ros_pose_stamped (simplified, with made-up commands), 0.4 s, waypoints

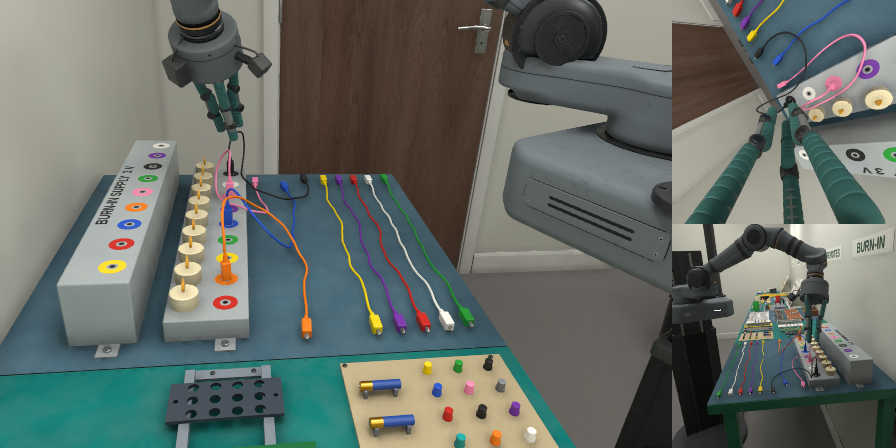R 634 294 140, 36 -36 -86, -88 18 -45, 22. Base. Camera -219 686 415, 72 -54 -44, -57 -82 6
pose: {position: {x: 0.6345, y: 0.2939, z: 0.1403}, orientation: {x: -0.583, y: 0.768, z: -0.263, w: 0.035}}
gripper: {position: 0.0215}
base: {forward: 0.0000, left: 0.0000, turn_left: 0.000}

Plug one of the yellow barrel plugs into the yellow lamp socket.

pose: {position: {x: 0.6071, y: 0.2532, z: 0.1485}, orientation: {x: -0.762, y: 0.555, z: -0.327, w: -0.063}}
base: {forward: 0.0001, left: 0.0000, turn_left: 0.000}
